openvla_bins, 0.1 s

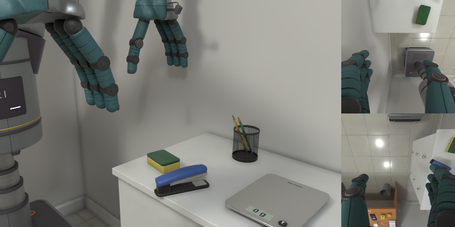R -224 -12 567, 0 96 28, 72 -20 67, 202, tips 0 -119 232, 37 116 235, 0 116 235, -37 116 235. L -54 -186 1131, 0 96 28, -72 20 -67, 185, tips 0 104 239, 37 -109 238, 0 -109 238, -37 -109 238. Camera 428, 0 -96 -28

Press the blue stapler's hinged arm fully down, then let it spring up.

128 128 128 128 128 128 255 128 128 128 128 128 128 128 128 128 128 128 128 128 128 128 128 128 128 0 128 88 111 128 145 127 128 145 127 128 145 127
